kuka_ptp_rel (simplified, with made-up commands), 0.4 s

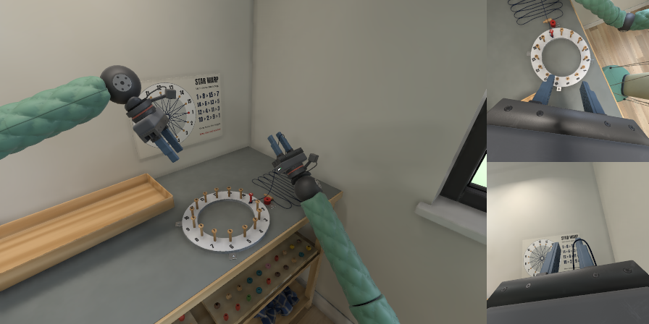R joints 28 18 -13 100 -25 16 -124, 903 -195 241, 62 43 65, 52 -85 7, 30. L joints 89 47 -72 106 109 -81 148, 751 121 270, -2 -50 -86, -100 3 0, 50. Torso joints 563. Base. Head -6 28. Camera 154 -8 550, 88 -9 -47, -10 -100 0

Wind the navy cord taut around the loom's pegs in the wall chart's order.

R: PTP_REL {A1 -0.07, A2 0.16, A3 0.12, A4 0.01, A5 0.05, A6 0.11, A7 0.12}
